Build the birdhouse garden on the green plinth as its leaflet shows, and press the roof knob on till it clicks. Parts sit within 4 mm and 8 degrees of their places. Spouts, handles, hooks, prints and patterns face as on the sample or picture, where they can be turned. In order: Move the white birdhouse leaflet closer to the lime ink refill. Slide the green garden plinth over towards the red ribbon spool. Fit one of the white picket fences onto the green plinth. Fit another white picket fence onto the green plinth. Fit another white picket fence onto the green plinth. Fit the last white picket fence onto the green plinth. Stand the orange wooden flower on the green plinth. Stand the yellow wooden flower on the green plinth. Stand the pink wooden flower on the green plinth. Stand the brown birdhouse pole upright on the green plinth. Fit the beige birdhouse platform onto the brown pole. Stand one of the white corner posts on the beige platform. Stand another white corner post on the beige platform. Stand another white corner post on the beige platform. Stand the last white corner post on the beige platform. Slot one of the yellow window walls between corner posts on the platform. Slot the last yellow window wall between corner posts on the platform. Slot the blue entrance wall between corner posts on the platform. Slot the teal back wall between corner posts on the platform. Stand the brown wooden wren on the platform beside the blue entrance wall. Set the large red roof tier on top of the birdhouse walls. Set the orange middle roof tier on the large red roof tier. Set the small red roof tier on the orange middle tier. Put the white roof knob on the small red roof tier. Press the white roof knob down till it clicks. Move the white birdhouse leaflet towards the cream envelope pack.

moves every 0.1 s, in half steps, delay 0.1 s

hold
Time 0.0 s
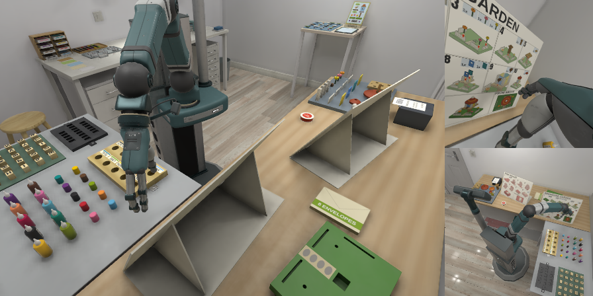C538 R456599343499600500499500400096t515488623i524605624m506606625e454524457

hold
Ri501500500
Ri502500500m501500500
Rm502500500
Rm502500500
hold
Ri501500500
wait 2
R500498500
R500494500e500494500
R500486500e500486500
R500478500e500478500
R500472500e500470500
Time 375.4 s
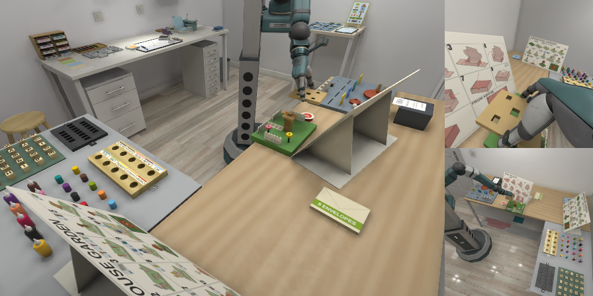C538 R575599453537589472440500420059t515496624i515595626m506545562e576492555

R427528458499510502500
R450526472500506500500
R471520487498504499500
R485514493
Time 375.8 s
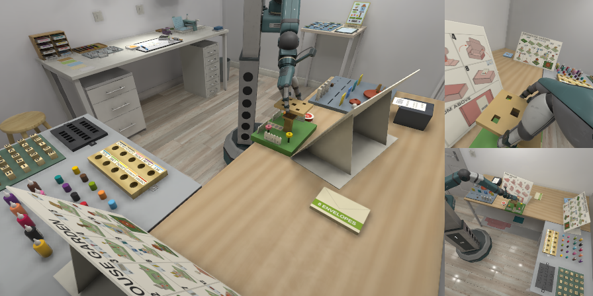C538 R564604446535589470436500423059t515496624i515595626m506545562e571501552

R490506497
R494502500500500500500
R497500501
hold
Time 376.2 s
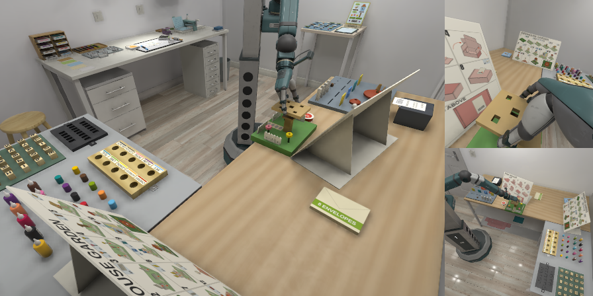C538 R562605446535589470436500424059t515496624i515595626m506545562e570502552

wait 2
R502508501
R504516501499498502500
R504516501
R502510501
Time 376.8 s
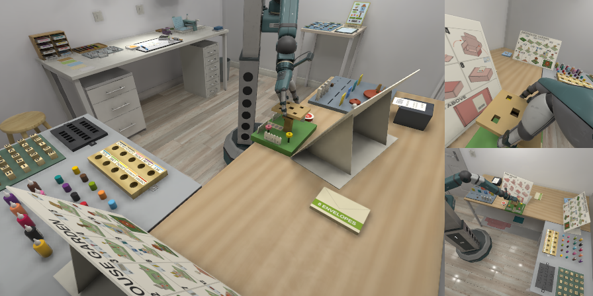C538 R563608446535589470436499423059t515496624i515595626m506545562e570504551

R499508502
R499508502
R498508499
R501508498
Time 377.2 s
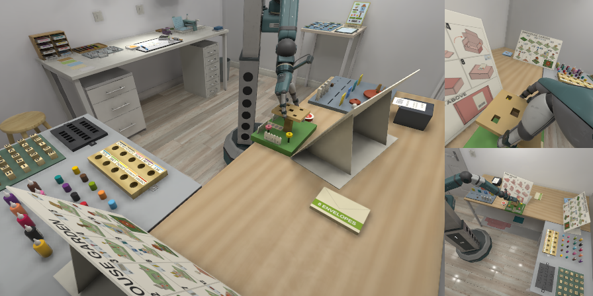C538 R563609446535589470436499423059t515496624i515595626m506545562e570505551

hold
R500504500t499517501i502482501
hold
hold
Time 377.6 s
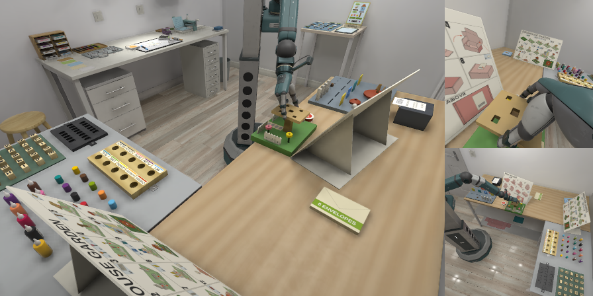C538 R563610446535589470436499423059t515496624i516595626m506545562e570506550

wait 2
Rt500509501i500491501
Rt500499500i500499500
Rt500498500i500502500
Rt500496500i500504500
Rt500493499i500509499m500499503
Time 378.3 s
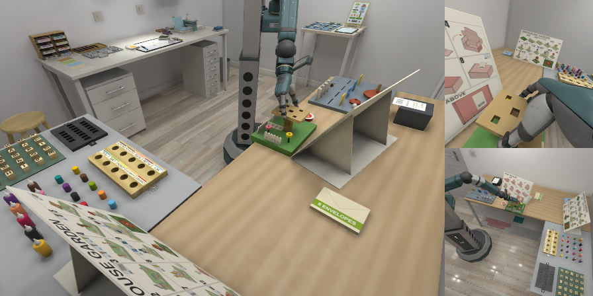C538 R563610446535589470436499423063t514493624i516598625m506545562e570506550

Ri500508498m500499506
Rt501497499i500505498
Ri499501499m500500506
Rm500500506
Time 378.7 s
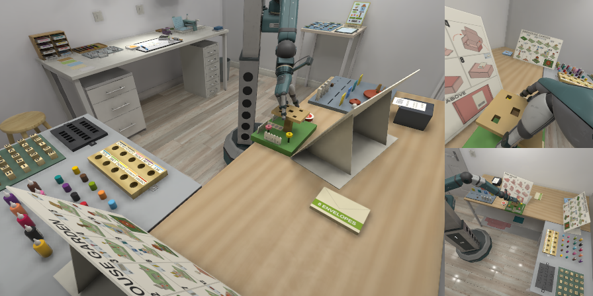C538 R563610446535589470436499423071t515487623i516603625m506544568e570506550

Rm500500505
Rm500500504
hold
hold
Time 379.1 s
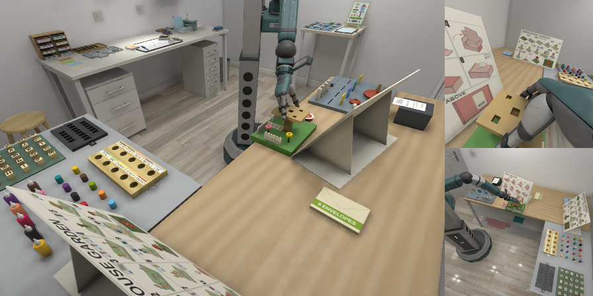C538 R563610446535589470436499423070t515487623i515601625m506544574e570506550

R500498500
R500490500
R500480500
R500476500
R501480503
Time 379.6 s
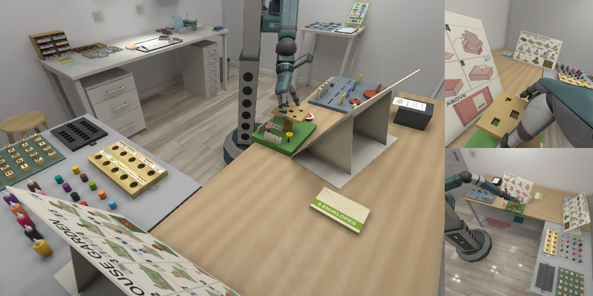C538 R563607446535589470436499423070t515487623i515601625m506544574e570504551

hold
R500496500
hold
hold
R503498499504492508500t500509502i500497500
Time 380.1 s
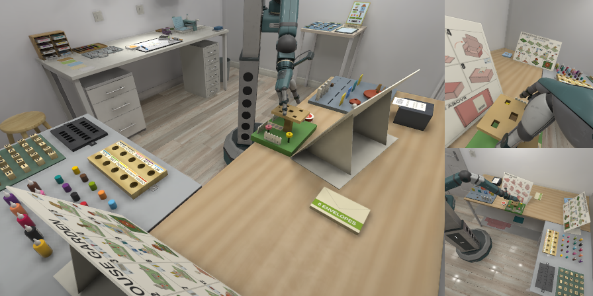C538 R563606446535589470436499423070t515487623i515601625m506544574e570502551

R503498497508482515500t500518502i500489500
R506498495510476520500
R505500497510474522500t500512500
R503498497510474522500t500510499i500492499
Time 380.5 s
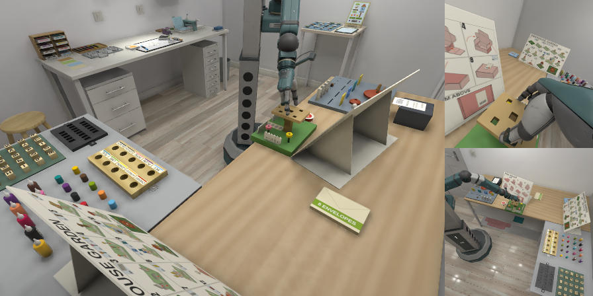C538 R563606446526595481449497414047t515505625i516590625m506544574e571503551

R503498497510472522500t500511500i500488500
R505500497510472522500t500512500i500487500
R505500497510472520500t500511500i500488500
R503500497510472520500t500509500i500494500
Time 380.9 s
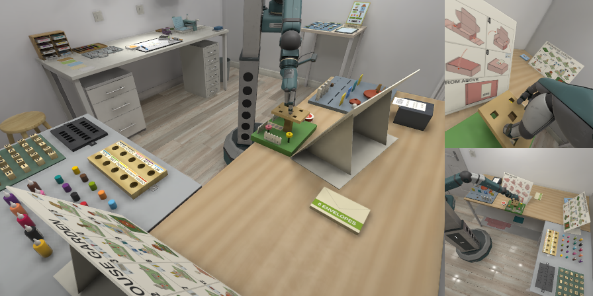C538 R563606446513599492468497405027t515518624i515576625m506544574e572505550

R501500498510472520500t500501500i500495500
R501500498507476517500t500502500i500496500
R503500499507482513500
R502500501504490508500t501515497i501486497m500500498
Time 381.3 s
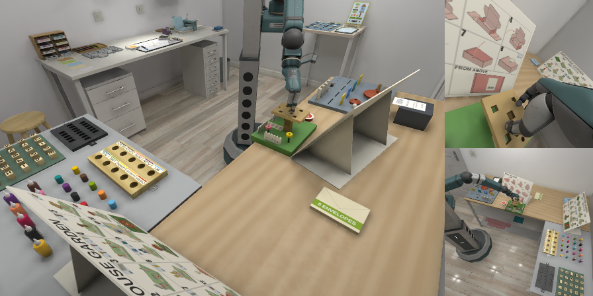C538 R563606445501600500486500401021t515521624i516571625m506544574e572507550

R500500500501496503500t500506499i500494499m500500499
Rt501516496i502484496m500500497
Rt499494501i499507501m500500501
Ri499508502
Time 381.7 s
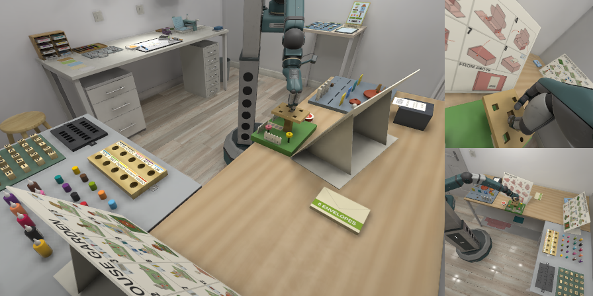C538 R563606445500600500488500401003t516534622i517559623m506544572e572508550

R500498500
hold
hold
R500510500
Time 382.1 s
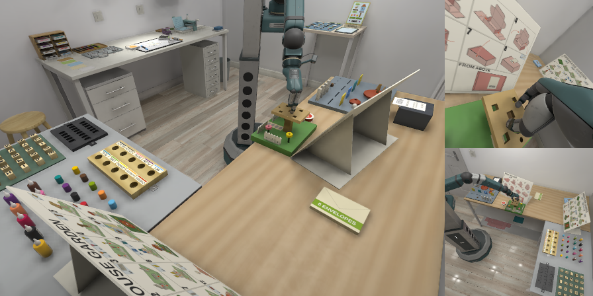C538 R563606445500600500488500401017t515524624i515569626m506544574e572507550

R500520500
R500524500
R499526502
R499528502
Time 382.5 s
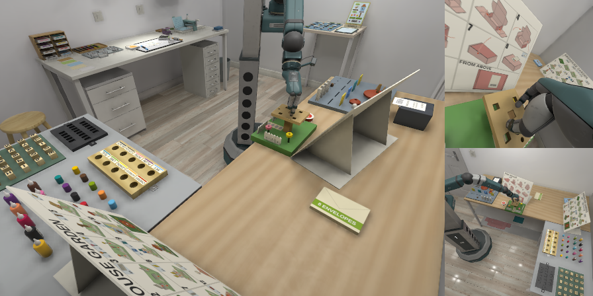C538 R563608445500600499487499401018t515523624i516568625m506544574e572510549

R501536503t501501501i499502500
R501538503
R501536503i499503500
R499526502
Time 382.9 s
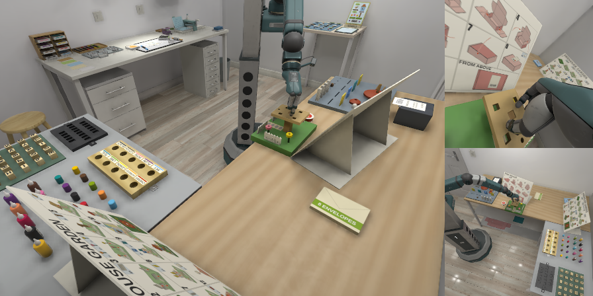C538 R563608445500600500487500401018t514523624i515569625m506544574e572511549

R499514502i500503500
R499506502t502500500
R499498502
R499496502i500502501
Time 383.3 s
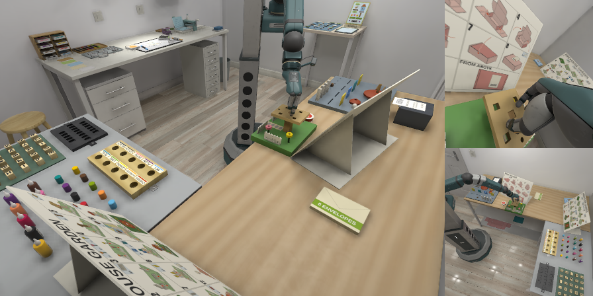C538 R563608446500600501488501401018t515524624i515571625m506544574e572509549

Ri500501501
Ri500499500
Rt499500500i500498500
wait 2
R508486509499496502500t500503499i500496499
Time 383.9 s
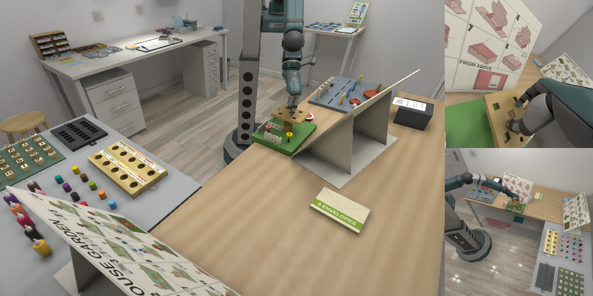C538 R563608446500600500487500401018t515524624i515571626m506544574e572509549

R518472523499492504500t501509498i501491498m500500498
R537470543498484508500t500503499i500496499m500499500
R551478564498476512500t501507499i501493499m500500498
R563484579497472516500t499496501i499504501m500500501
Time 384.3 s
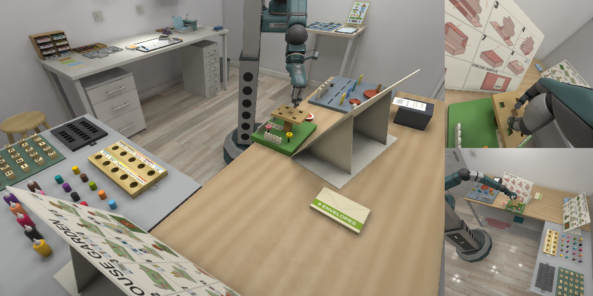C538 R570603454494600498498498400010t516529623i516564624m506543573e576496553

R568488584497468516500
R571490588496468518500m500500502
R570494589496466518500
R571500588496466518500
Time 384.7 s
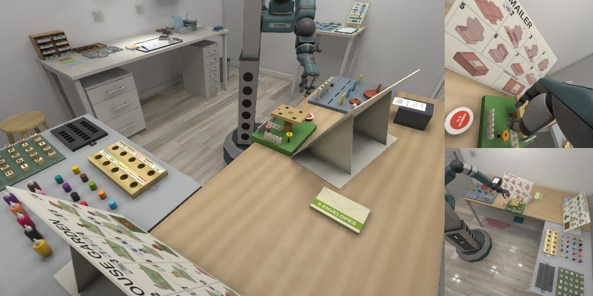C538 R583600472483598492522496403015t515526624i515568625m506543574e582482561

R570506585497466516500
R568512582495468515500
R567518580495468515500
R565524579495466515500
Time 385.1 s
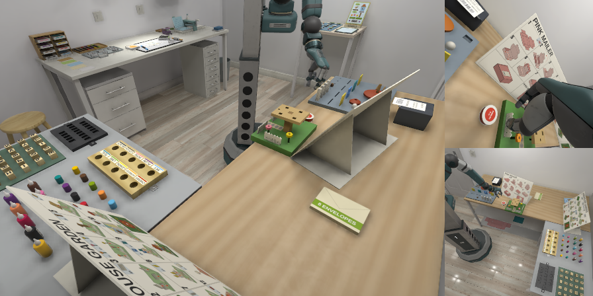C538 R597602489474595482546496411015t515526624i515568625m506543574e589476566

R563528579493466517500
R562530576493466515500
R561532572493468515500
R555532566494470513500
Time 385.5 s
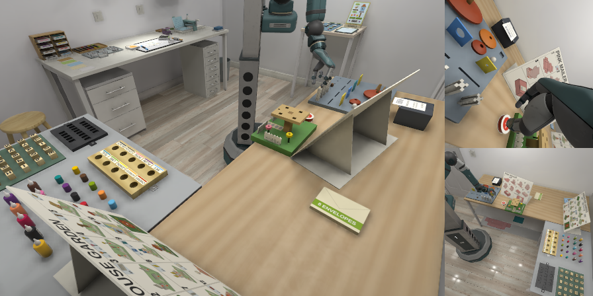C538 R609608505469590470567498425015t515526624i515568625m506543574e597476567

R546532559494474511500
R531530541496482507500
R518524523499490504500
R510516509499496502500
